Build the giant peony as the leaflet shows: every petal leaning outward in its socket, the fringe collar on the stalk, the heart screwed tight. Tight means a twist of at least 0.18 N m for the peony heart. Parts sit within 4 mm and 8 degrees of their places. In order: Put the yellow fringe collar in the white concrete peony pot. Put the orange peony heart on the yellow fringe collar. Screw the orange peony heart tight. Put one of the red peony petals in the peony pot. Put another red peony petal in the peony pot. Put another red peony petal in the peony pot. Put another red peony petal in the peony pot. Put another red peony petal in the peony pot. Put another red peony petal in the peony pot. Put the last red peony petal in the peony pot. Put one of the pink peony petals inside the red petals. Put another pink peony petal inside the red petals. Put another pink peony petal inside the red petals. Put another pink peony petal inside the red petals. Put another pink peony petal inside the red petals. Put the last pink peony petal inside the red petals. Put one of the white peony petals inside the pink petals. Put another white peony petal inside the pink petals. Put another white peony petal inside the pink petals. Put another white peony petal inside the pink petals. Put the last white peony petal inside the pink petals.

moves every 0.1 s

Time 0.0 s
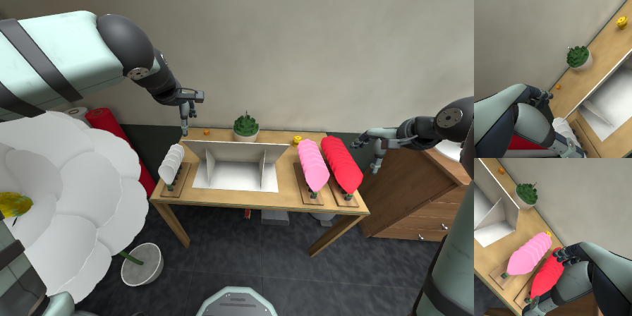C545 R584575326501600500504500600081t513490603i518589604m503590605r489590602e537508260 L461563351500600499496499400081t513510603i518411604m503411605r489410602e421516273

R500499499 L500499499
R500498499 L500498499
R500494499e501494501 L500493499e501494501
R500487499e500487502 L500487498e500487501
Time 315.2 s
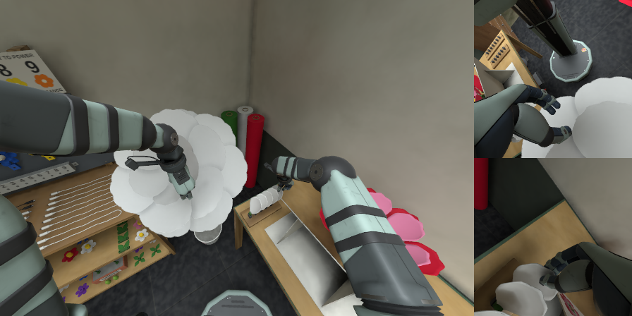C545 R553669363476596486583528549000t512532605i520545606m506544606r492534555e551570305 L452605322469586540443449564031t513482604i520439606m505439605r492466555e446508266

R500500498t501507497i499499499m499496498r500500499
Rt501513496i499498498m499494497r500500498
Rt501514495i499497498m499493496r500500497
Ri499496498
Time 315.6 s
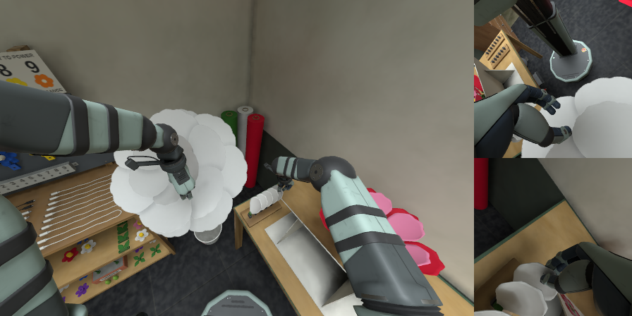C545 R553669363476596486583528549000t513535604i520545605m505544605r492534553e551570305 L452605322469586540443449564031t513482604i520439606m505439605r492466555e446508266

Rt501511496r500500498
R500495499r500500498
R500487499r500500498
R502481500
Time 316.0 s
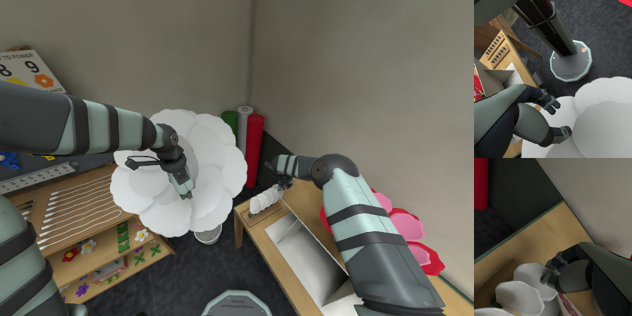C545 R553666363476596485583528549000t513534604i520545605m505544605r492534551e552568305 L452605322469586540443449564031t513482604i520439606m505439605r492466555e446507265

R504478501r500500498
R508476503
R514474507
R518469507500501500500t500511496r500501498
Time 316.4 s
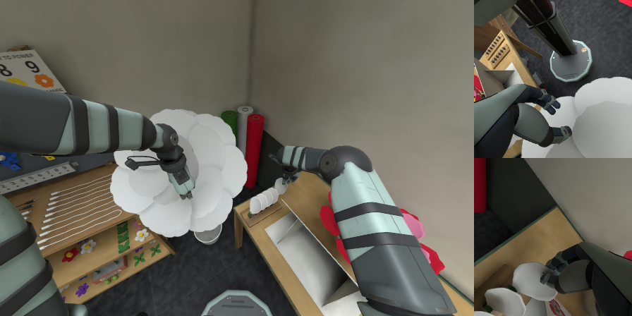C545 R557655366476596486583528548000t513534604i520545605m505544605r492534549e554561304 L452605322469586540443449564031t513482604i520439606m505439605r492466555e446507266

R520461505500503500500
R524455499500508500500
R528451492500515500500
R531449485500520500500r500501499
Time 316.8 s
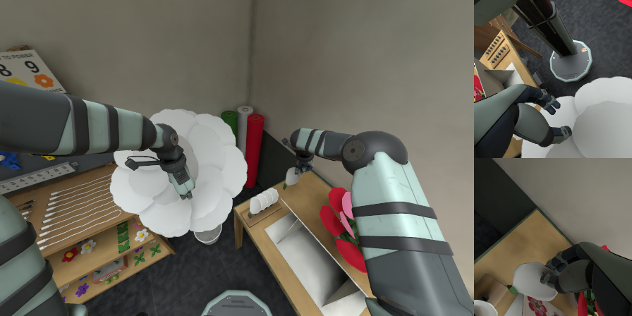C545 R568635365473596490590528534000t513534604i520545605m505544605r492535548e559549300 L451605322469586540443449564031t513482604i520439606m505439605r492466555e446507265

R533449482500523500500
R535452478499527499500
R537456473499530499500
R538461468500531500500
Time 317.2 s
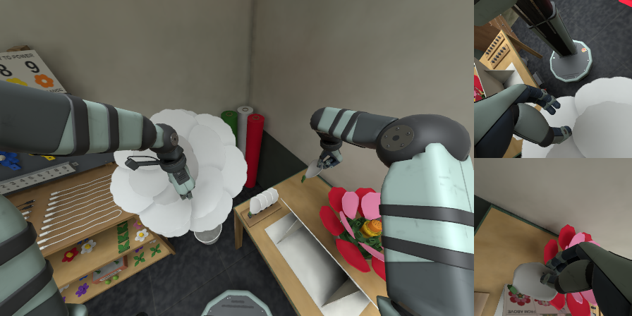C545 R584615355472596502596528494000t513534604i520545605m505544605r492536547e565537293 L451605322469586540443449564031t513482604i520439606m505439605r492466555e446508266

R540467461500532500500
R540473456500533499500
R539481452500533499500e521485480
R538488449500532500500e520485477
